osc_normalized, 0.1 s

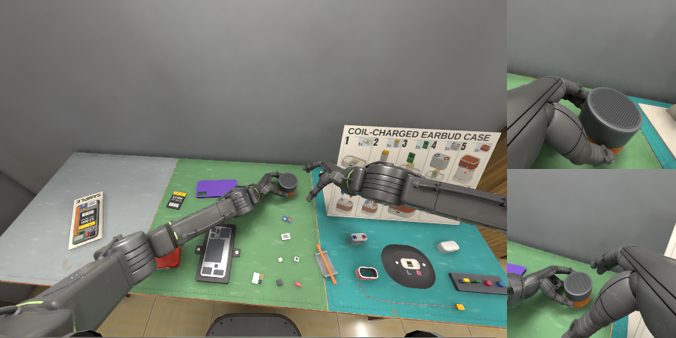R 464 -154 971, 5 55 -83, 99 -11 -1, 81, tips 12 -11 103, 20 89 104, 5 90 105, -8 34 55, -18 33 50. L 546 -107 837, 8 -86 -50, -100 -10 0, 57, tips 11 -4 105, 20 -74 105, 6 -73 106, -9 -36 47, -18 -35 43. Base. Camera 130 -2 1438, 64 0 -77, 0 -100 0

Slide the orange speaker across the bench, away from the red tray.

[0.000, 0.000, 0.000, 0.000, 0.000, 0.000, -1.00, 0.000, 0.000, 0.000, 0.000, 0.000, 0.000, 0.000, 0.000, 0.000, 0.000, 0.000, 0.000, 0.000, 0.000, 0.000, 0.047, -0.055, -0.009, 0.000, 0.000, 0.000, -0.04, 0.000, 0.000, 0.000, 0.000, 0.000, 0.000, 0.000, 0.000, 0.000, 0.000, 0.000, 0.000, 0.000, 0.000, 0.000, 0.000, 0.000, 0.000]
